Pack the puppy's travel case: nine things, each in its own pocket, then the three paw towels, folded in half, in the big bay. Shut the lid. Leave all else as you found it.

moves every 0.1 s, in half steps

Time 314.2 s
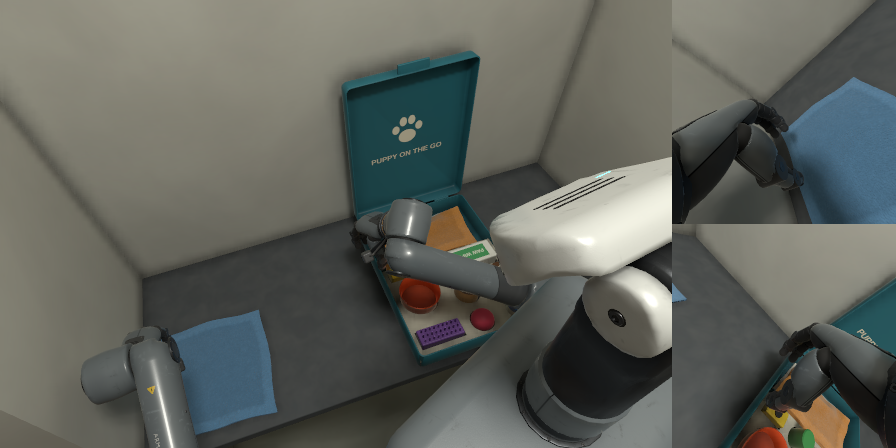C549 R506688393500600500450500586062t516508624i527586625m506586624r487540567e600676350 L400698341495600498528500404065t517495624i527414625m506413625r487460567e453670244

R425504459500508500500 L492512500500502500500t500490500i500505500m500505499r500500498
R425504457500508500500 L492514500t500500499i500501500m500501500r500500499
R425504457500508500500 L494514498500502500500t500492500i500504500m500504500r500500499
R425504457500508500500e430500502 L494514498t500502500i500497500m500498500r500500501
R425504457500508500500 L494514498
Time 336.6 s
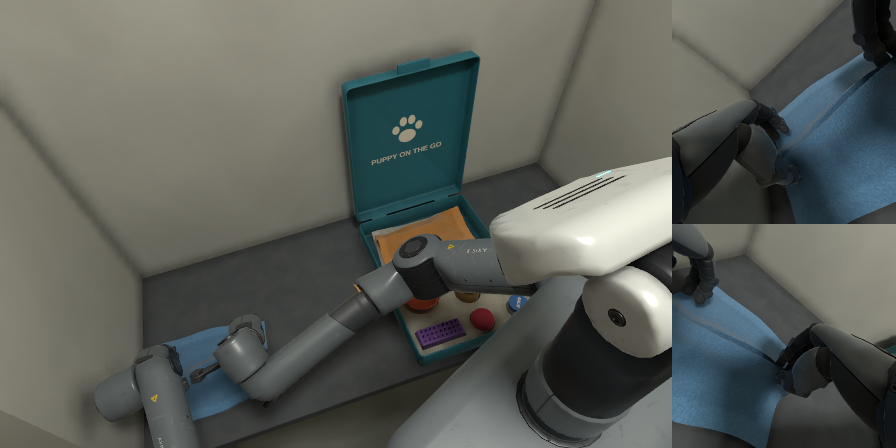C549 R437715352500600499474501596003t517542621i525562624m506560624r486543556e529650357 L396719342498600499526499403056t517490624i527417624m506417625r487460567e455671247

L502510501
L502510499
L501508498
L500506500
L500504500
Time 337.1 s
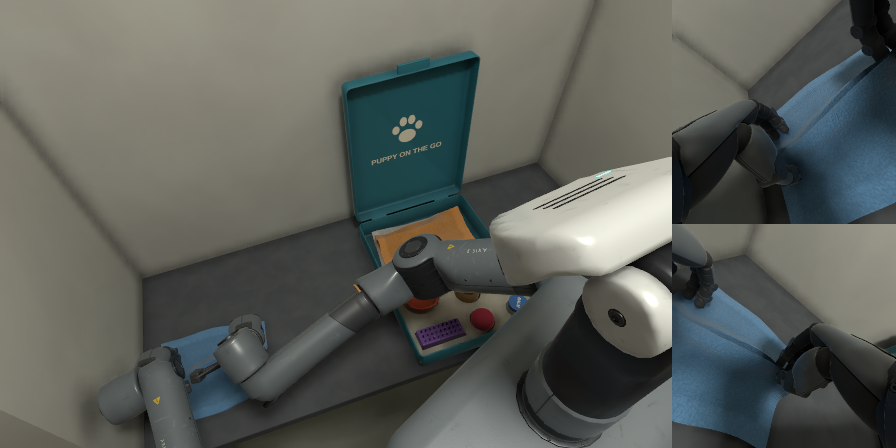C549 R437715352500600499474501596003t517542621i525562624m506560624r486543556e529650357 L396721342497600499526500403056t517490624i527417624m506417625r487460567e456672247

hold
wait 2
L500500500
L500502500
L500506500
L500506500
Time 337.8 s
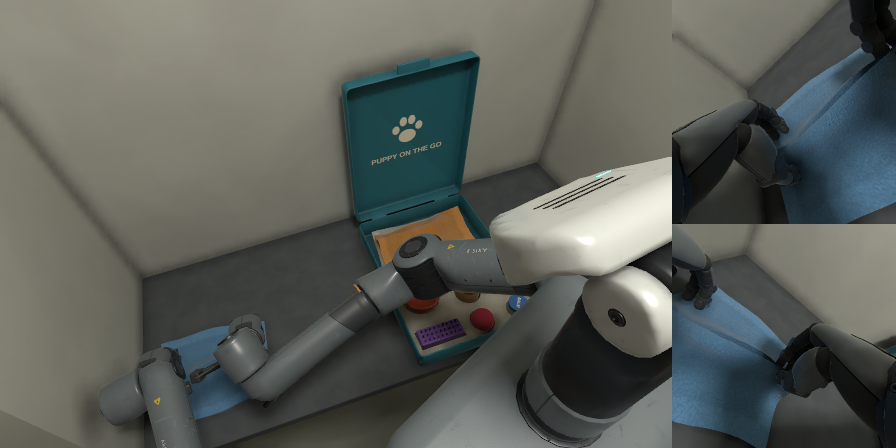C549 R437715352500600499474501596003t517542621i525562624m506560624r486543556e529650357 L396722342497600499526500403056t517490624i527417624m506417625r487460567e456672247

L500506500
L500506500
R498500499 Lt500499500i500499501
L500506500
hold
hold
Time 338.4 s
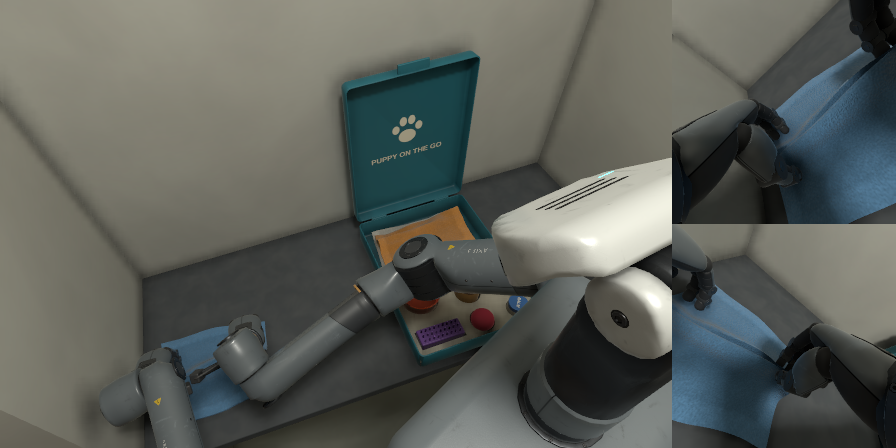C549 R437714352500600499474501596003t517542621i525562624m506560624r486543556e529650356 L396722342497600500526501403056t517490624i527418625m506417624r487460567e456672247

hold
L500508500i500498500
Lt500498500
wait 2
Li500497500m500499501
hold
Li500497499
L500510500m500499500
Lt500496500i500501500m500502500
Lt501488499i500505500m500506499r500500498
Lt501481498i499509500m500509498r500500497
Lt501480497i499510499m500511498
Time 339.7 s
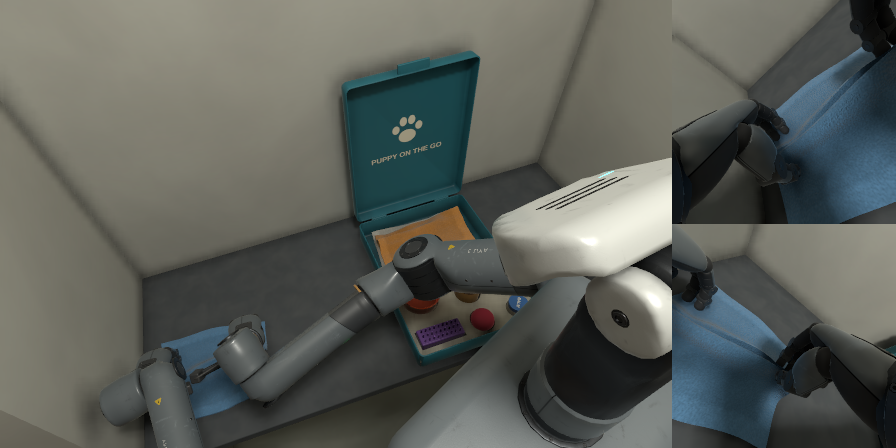C549 R437714352500600499474501596003t517542621i525562624m506560624r486543556e529650356 L396722342497600500526501403046t517483623i527420624m506421624r487459565e456672247

Lt501482497i499512499m500510498r500500497
Lt501492499m500506500r500500497
L501510496t500498500i499508499r500500498
Lt500507502i500503500m500498501r500500501
Lt499513502i500499500m500494501r500500504
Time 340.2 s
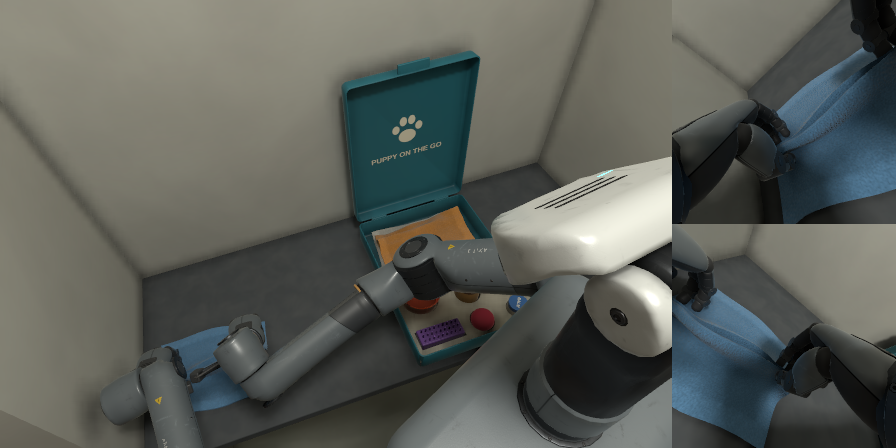C549 R437714352500600499474501596003t517542621i525562624m506560624r486543556e529650356 L396723343497600501526501403027t518471622i526425624m506430623r487460562e456672247

Lt499514502i500498501m500493502r500500505
Lt499513501i500497500m500493501
Lt500512501m500494501
Lt500510501i500498500m500495501
Lt500509501
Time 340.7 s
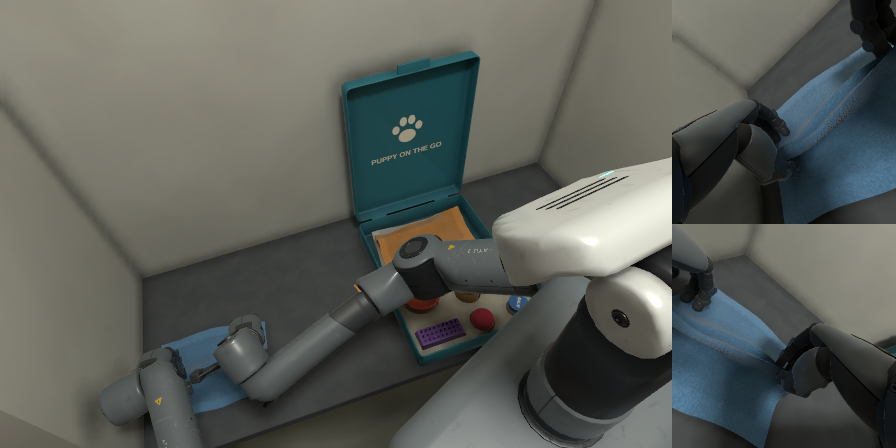C549 R437714352500600499474501596003t517542621i525562624m506560624r486543556e529650356 L396723342497600500526501403042t517482623i526424624m506424624r487459567e456672247

Lt500499500i500500501m500499500
Lt500491499i500502500m500503500r500500498
Lt501485498i500505500m500506499r500500497
Lt501481497i499508499m500508499
Lt502477494i499513498m500511497r500500497
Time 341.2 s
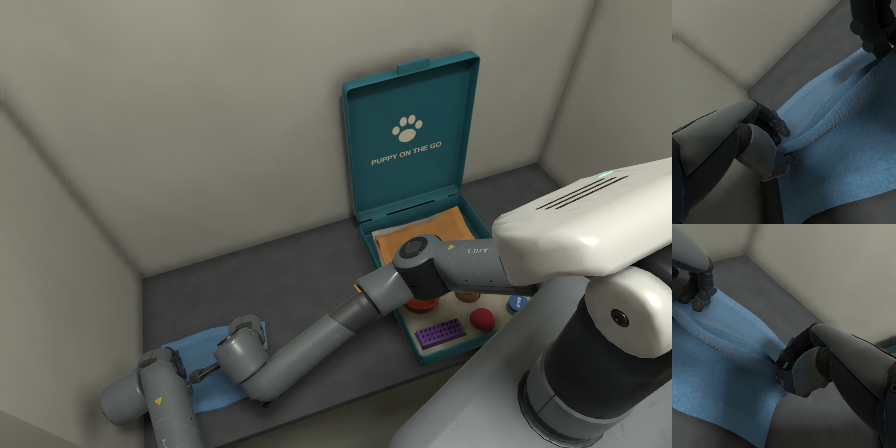C549 R437714352500600499474501596003t517542621i525562624m506560624r486543556e529650356 L396723343497600501526501403025t517469622i526425625m506429623r487459564e456672247

Lt501485496m500508498r500500497
Lt501493498m500506499
L500512492t500503502i499507499m500501501r500500497
Lm500501501
Lt499505502m500500501r500500497
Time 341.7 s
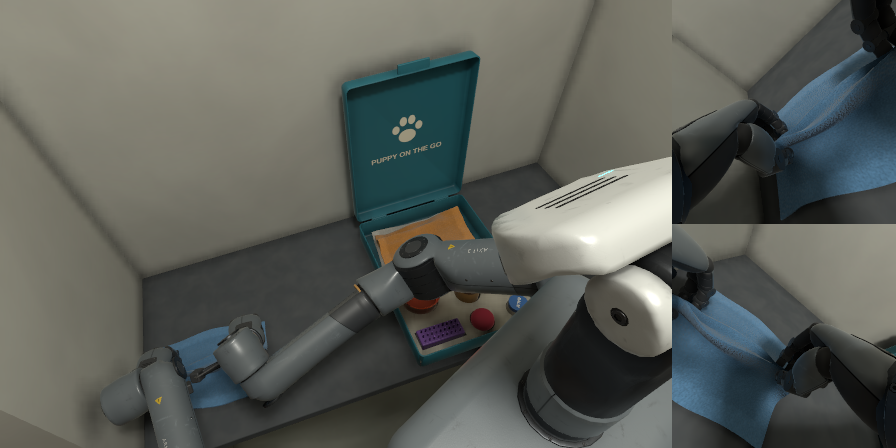C549 R437714352500600499474501596003t517542621i525562624m506560624r486543556e529650356 L396723343497600501526502403013t518462621i526429624m506435623r487459560e456672247

Lt500500501i499508499m500502500
Lt500500501i499507499r500499498
Lt501493498i499511499m500505499
Lt501488496i499514498m500507498r500498499
Lt501485493i499516496m500509497
Lt501487495i499515496
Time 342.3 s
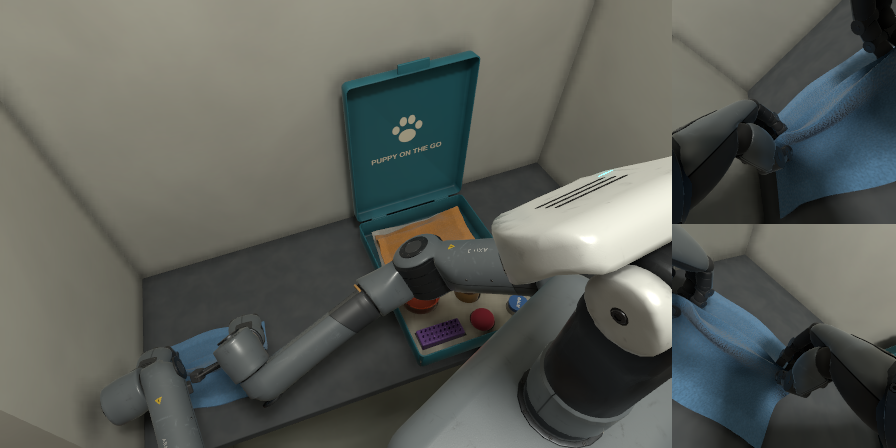C549 R437714352500600499474501596003t517542621i525562624m506560624r486543556e529650356 L396723343497600501526502403004t518457620i525434624m506439622r486457557e456672247

Lt501487495i499514496m500508497
hold
Li499514496m500509497
Lt502487494
hold
Lr500500499
Li499514496m500509496
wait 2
Li499515496m500510497
L500512492
Lt502486494
Lm500510496
Lt502485494
Li499515496
hold
Lt502484493
Li499516495m500511496
hold
L500512492
R500496500 L500508492m500511495
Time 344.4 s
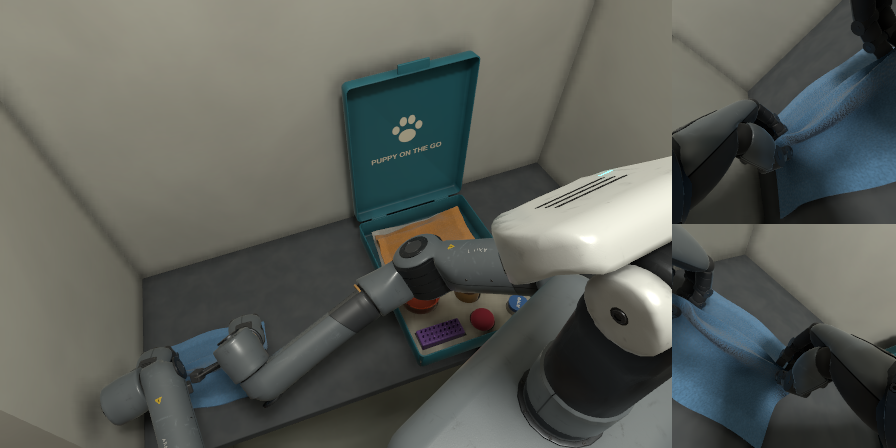C549 R437714352500600499474501596003t517542621i525562624m506560624r486543556e529650356 L396722343497600501526502403003t518457621i525435625m506440624r486457556e456672247

R500492500 L500504492
R499490502 L500496492
R499486502502500501500 L502490494
R499482502 L501482498498500499500
R501480502 L501476502t502483492
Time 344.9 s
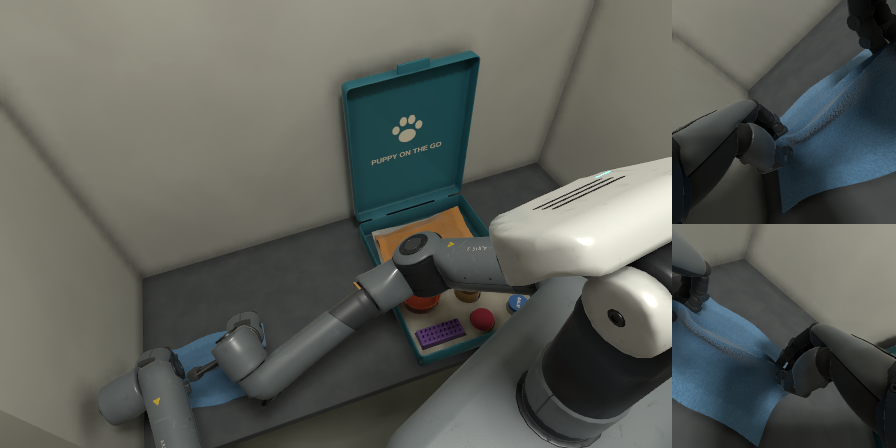C549 R437711352500600500474500596003t517542621i525562624m506560624r486543556e530650358 L396720342497600499526500403003t518458621i525437625m506440624r486457556e455672246

R501478504 L501470504499500498500
R501476504 L501468502
R503474505 L500468500498500499500
R501474502 L499468502498500499500
R501474502e497486511 L501466502
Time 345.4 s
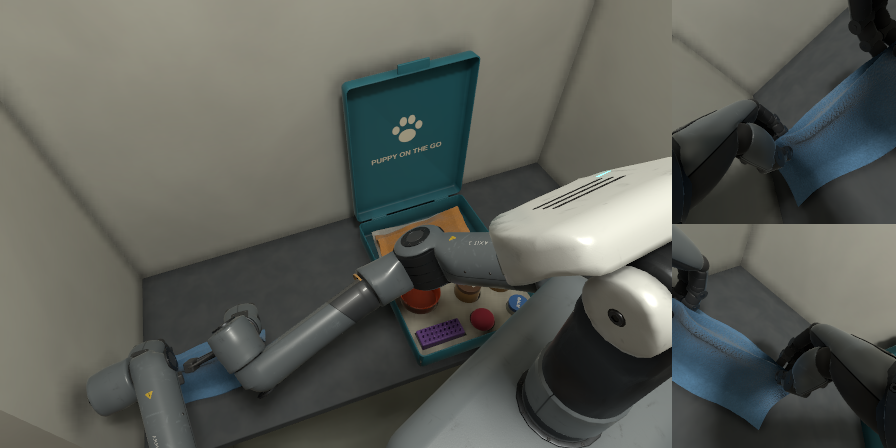C549 R438704353500600500474500596003t517542621i525562624m506560624r486543556e530648360 L397712342499600498526498404003t518458621i525437625m506440624r486457556e453670247

R503474505 L501466502
R503474505 L501466504
R501474502 L501466504501500498500
R501472502 L501468502
R501472502 L501468502
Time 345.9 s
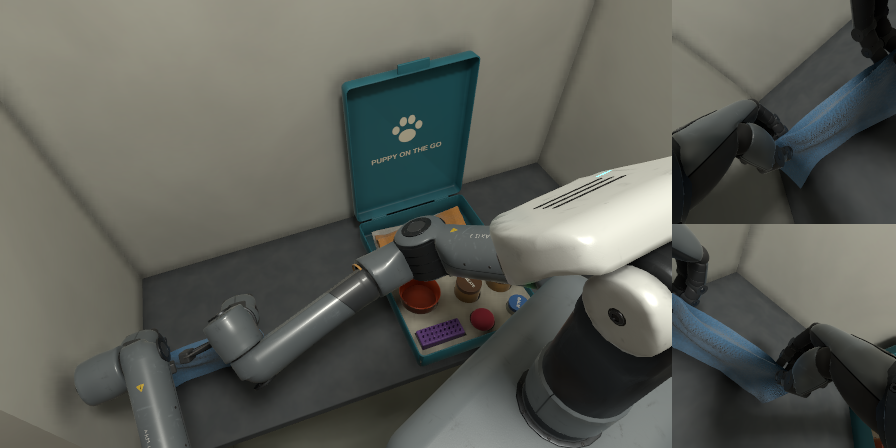C549 R438697354500600500474500596003t517542621i525562624m506560624r486543556e530645363 L397703343499600498526498404003t518458621i525437625m506440624r486457556e451669247

R501474504 L501468504
R501474504 L503468505
R501474502 L503468505
R503474503 L501466504
R503474503 L501466502
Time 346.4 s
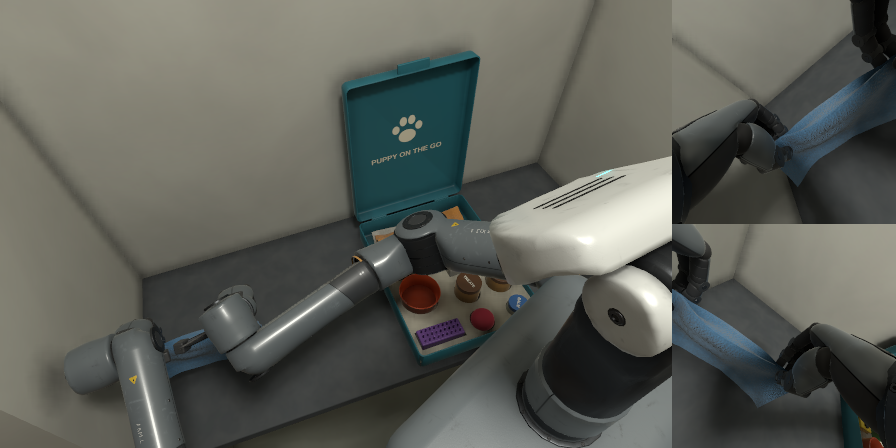C549 R439690355500600500474500596003t517542621i525562624m506560624r486543556e530643365 L397694344499600498526498403003t518458621i525437625m506440624r486457556e449667248

R501474504e497484510 L501468502501500498500
R501474504e497480511 L503468505
R501476502e497480511 L503472505
R503480503e495480511 L501476504
R503482503e497478511 L501478502
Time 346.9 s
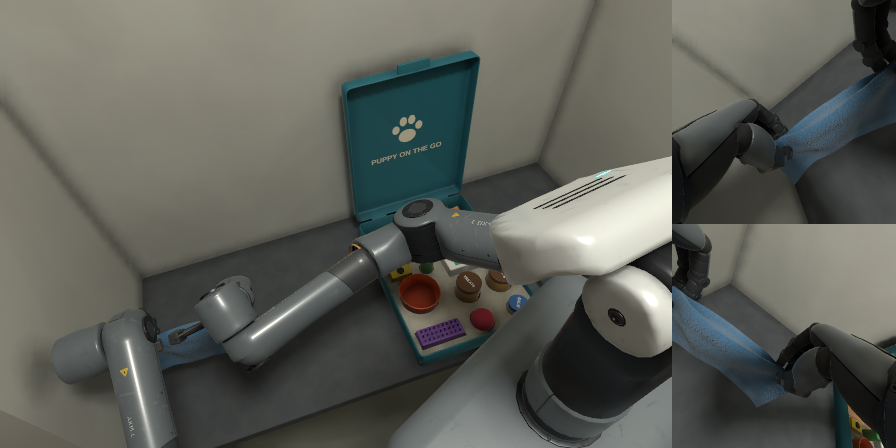C549 R439683356500600500474500597003t517542621i525562624m506560624r486543556e530639368 L398686345500600498526498404003t518458621i525437625m506440624r486457556e447665249

R501484502e497480510 L501480502
R499488502e496482507 L501486502
R499492502e496482507 L500490500
R502496501e500486508 L500494500
hold
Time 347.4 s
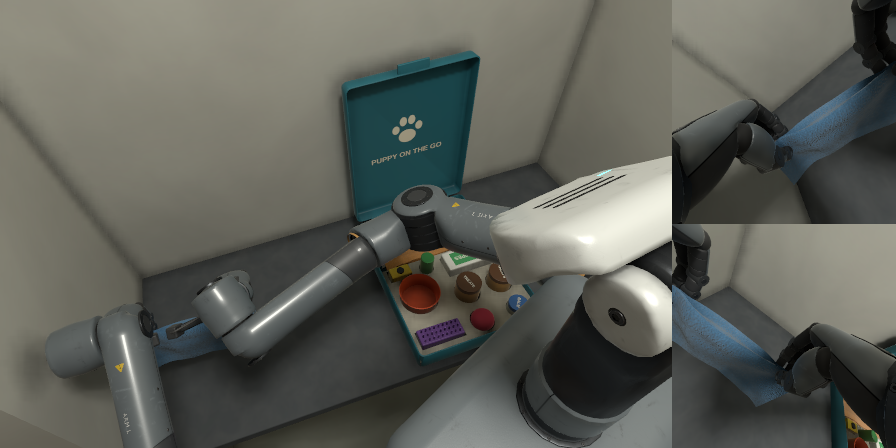C549 R439680357500600500474500596003t517542621i525562624m506560624r486543556e529634370 L398682345500600498526498403003t518458621i525437625m506440624r486457556e446664250

R500498500
hold
hold
hold
hold
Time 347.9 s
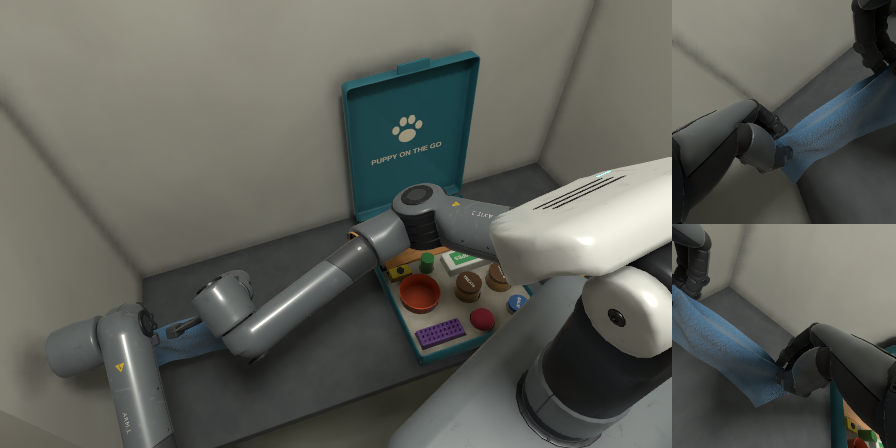C549 R439680357500600500474500596003t517542621i525562624m506560624r486543556e529634370 L398682345500600498526498403003t518458621i525437625m506440624r486457556e446664250

hold
hold
hold
hold
hold
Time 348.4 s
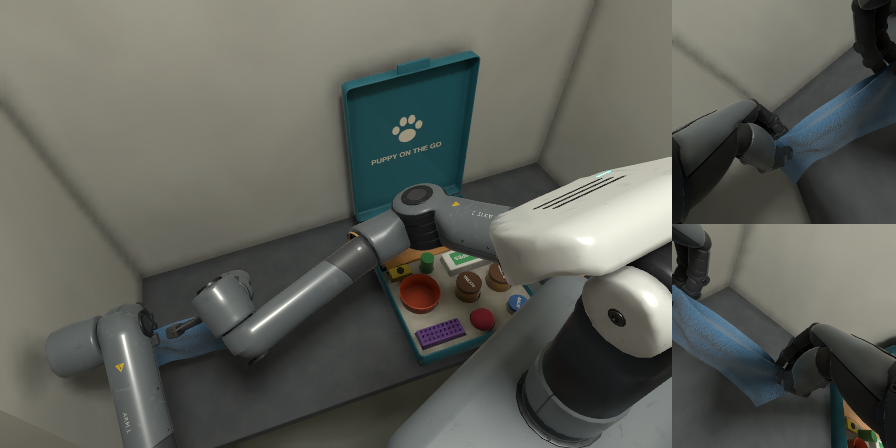C549 R439680357500600500474500596003t517542621i525562624m506560624r486543556e529634370 L398682345500600498526498404003t518458621i525437625m506440624r486457556e446664250

hold
hold
hold
hold
Re500516492
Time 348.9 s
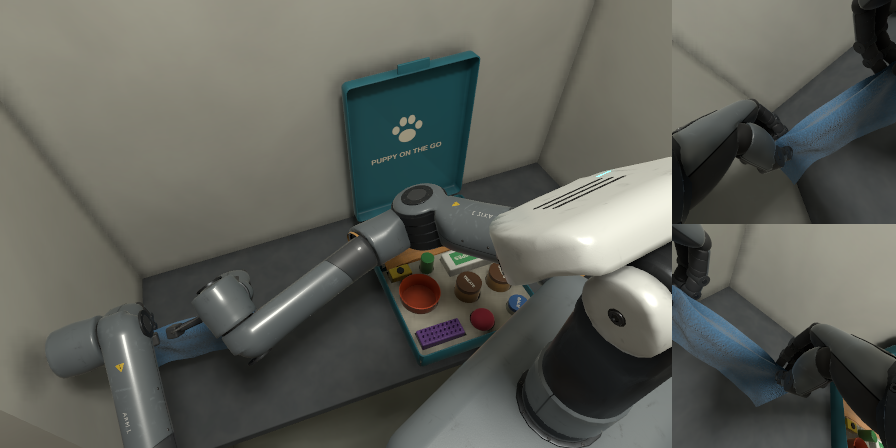C549 R439680357500600500474500596003t517542621i525562624m506560624r486543556e529634370 L398682345500600498526498404003t518458621i525437625m506440624r486457556e446664250

R501500498e504544478
Re506564464
R500500500502500501500e507568454
R500500500e505562449
Re504556445
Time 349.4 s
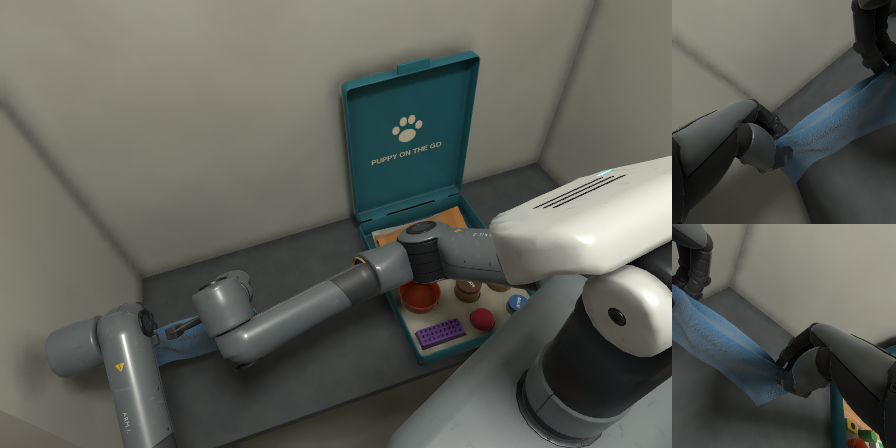C549 R439680357500600500474500596003t517542621i525562624m506560624r486543556e531649361 L398682346500600498526498403003t518458621i525437625m506440624r486457556e446664250

Re503550440
Re501542440
hold
Re498508485
hold
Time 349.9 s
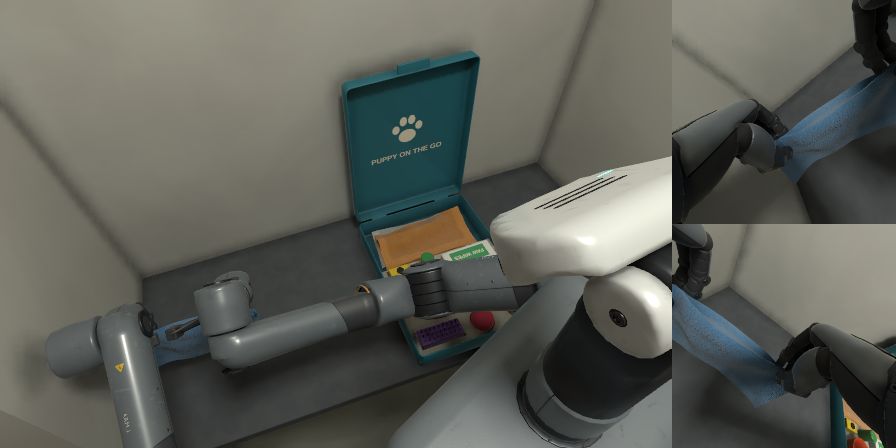C549 R439680357500600500474500597003t517542621i525562624m506560624r486543556e532657349 L398682345500600498526498404003t518458621i525437625m506440624r486457556e446664250

hold
hold
hold
B500500499
B500500490
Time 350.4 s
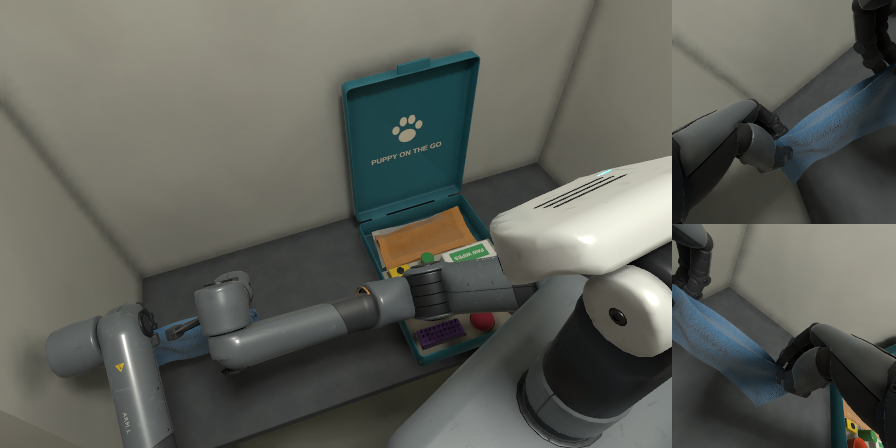C549 R439680357500600500474500597003t517542621i525562624m506560624r486543556e532658349 L398682346500600498526498403003t518458621i525437625m506440624r486457556e446664250

B500500475
L501500502 B500500457
R503500505 B500500443
L505498506 B500500435
B500500433
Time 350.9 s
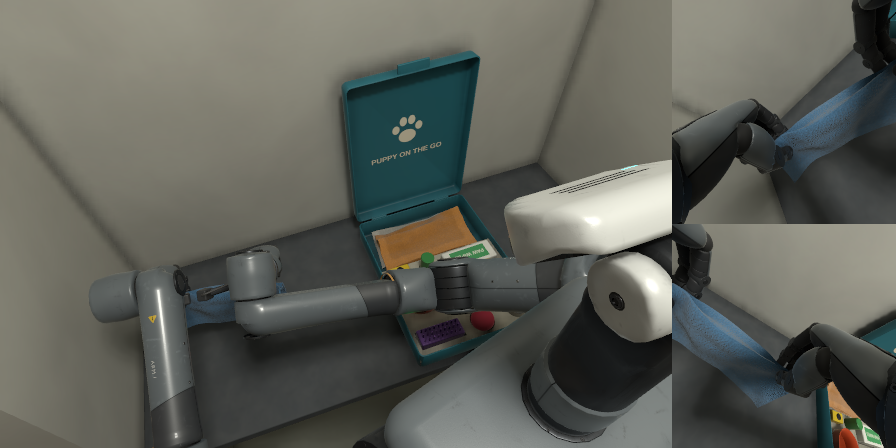C549 R455680374500600500490500600003t517542621i525561624m506560624r486543556e545658351 L412682370500600498510498401002t518458621i525437625m506440624r486457556e444664268

R502500499 B500500436
B500500445
B500500458
R497498497 L498500499 B500500474
L497500497 B500500490
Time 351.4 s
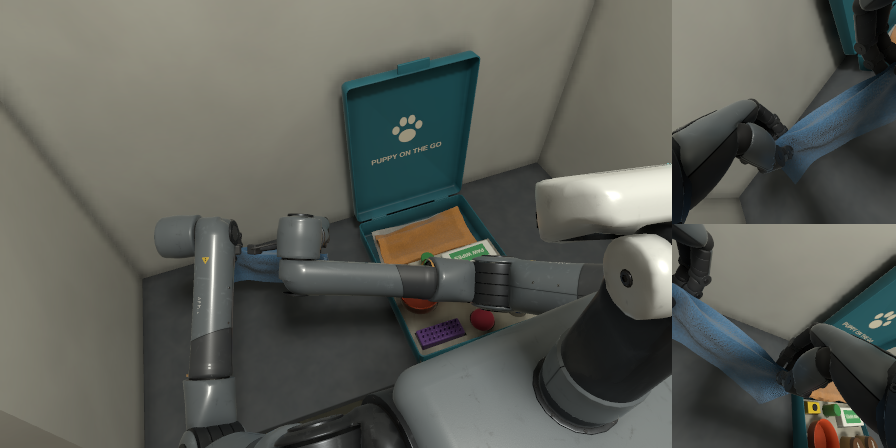C549 R476680390500600500509500600002t516542621i525561624m506560624r486543556e560658351 L434682394499600498491498400002t519458621i525437625m506441624r486457556e445664288

R495500496 L495500496
Rt504518492
Rm500487494
hold
hold
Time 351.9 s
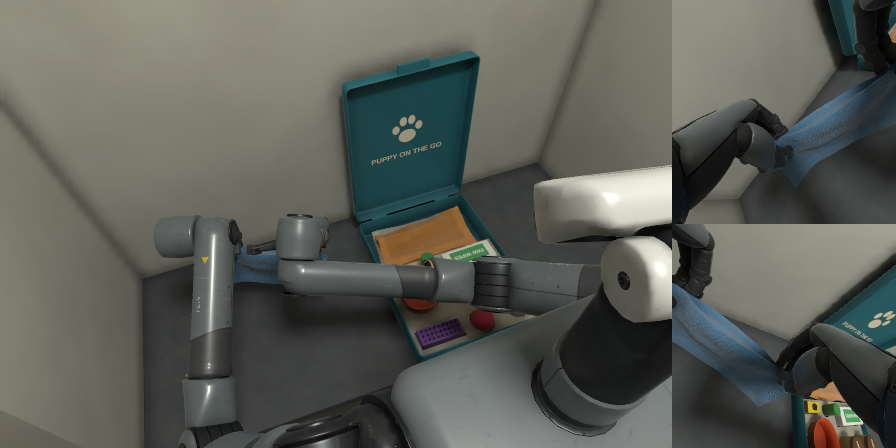C549 R475680390500600500509500600002t516542621i525561624m506560624r486543556e560658351 L433682394500600498491498400002t519458621i525437625m506441624r486457556e445664288

hold
hold
hold
hold
hold
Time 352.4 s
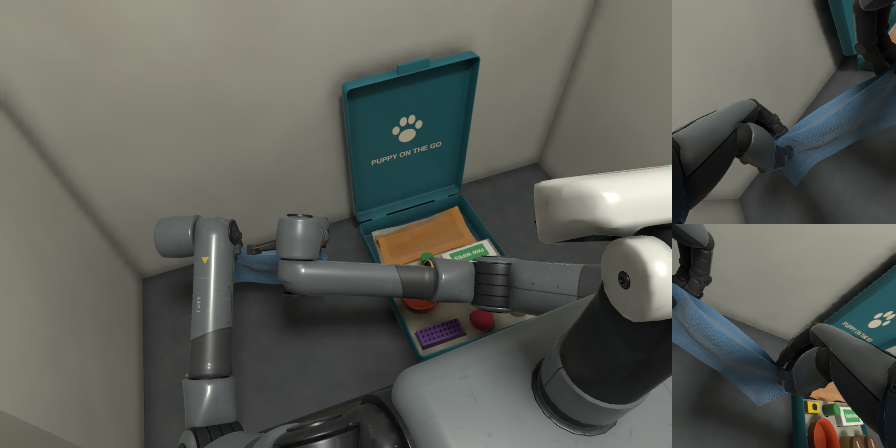C549 R475680390500600500509500600002t516542621i525561624m506560624r486543556e560658351 L433682394500600498491498400002t519458621i525437625m506441624r486457556e445664288

hold
hold
hold
hold
hold
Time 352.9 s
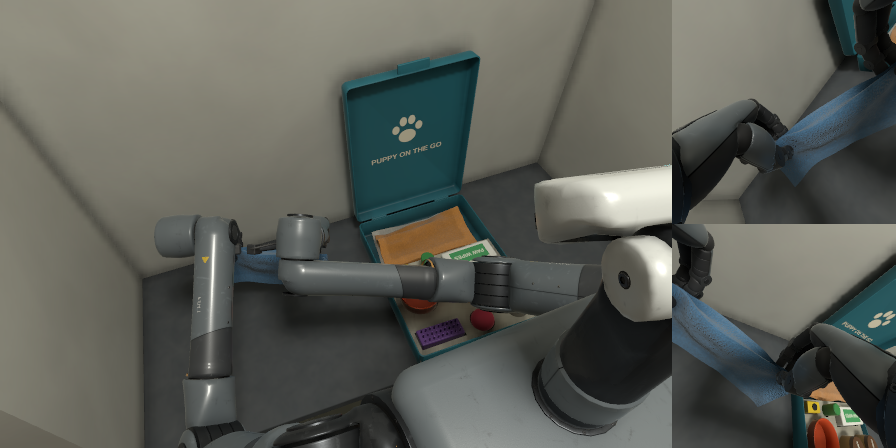C549 R476680390500600500509500600002t516542621i525561624m506560624r486543556e560658351 L433682394500600498491498400002t519458621i525437625m506441624r486457556e445664288

hold
hold
hold
hold
hold
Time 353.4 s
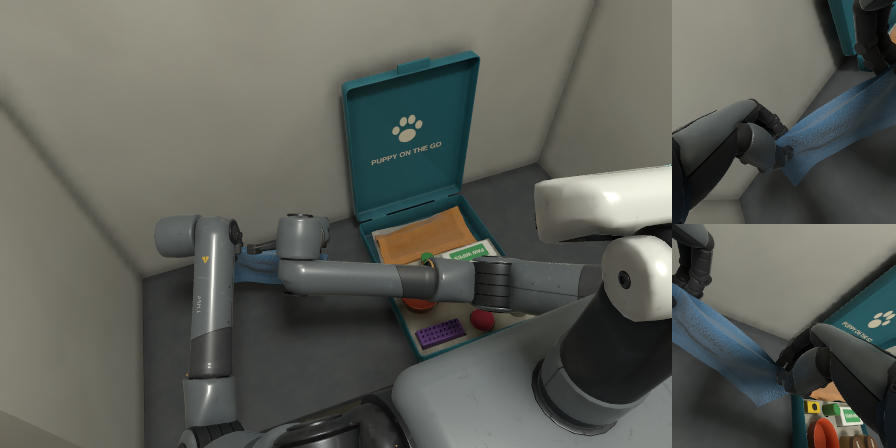C549 R476680390500600500509500600002t516542621i525561624m506560624r486543556e560658351 L433682394500600498491498400002t519458621i525437625m506441624r486457556e445664288

R504500501 L504500499
R510500501e513500512 L511500499
R516498501500498500500e521498519 L517500499500498500500
R522498504e526500518 L523498501
R528500504500496500500 L529498500500496500500
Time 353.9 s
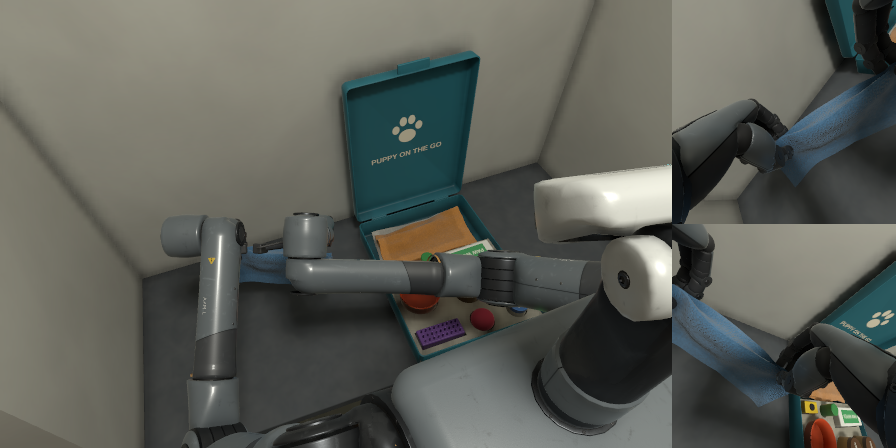C549 R479680390500600501508499600002t516542621i525561624m506560624r486543556e563658354 L436682394500600499492499400002t519458621i525437625m506441624r486457556e446665288

R532500505500496500500 L532500499500496500500
R538498505500496500500 L538500499500496500500
R544498507498496499500 L544498501500496500500
R550498509498494499500e542522498 L550498500500494500500
R554498508500494500500i499489497 L554498500500494500500
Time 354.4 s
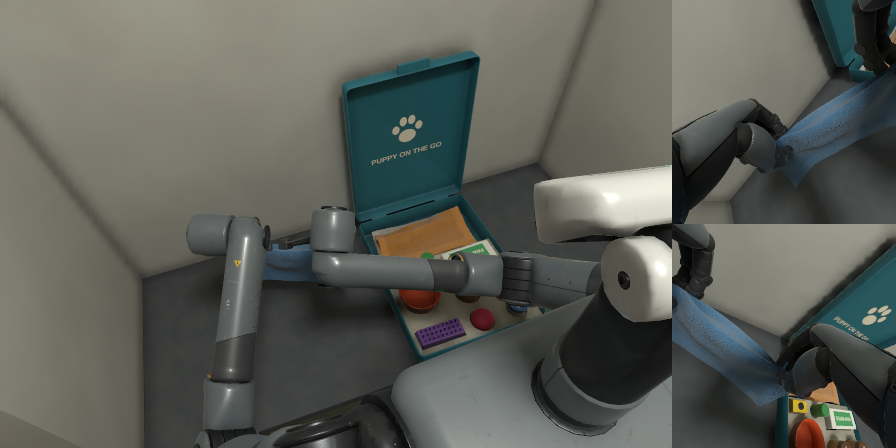C549 R490680392500600500503500600002t516542621i525561624m506560624r486543556e574662355 L447682394500600499497499400002t519458621i525437625m506441624r486457556e450668287

R558498509500494500500 L559500499500494500500
R560498510500494500500 L563500498500494500500
R560500510501492498500i499489496 L563498498500492500500
R562500510501492498500t504519492 L563498500500492500500
R562498510498494499500 L563498500500494500500
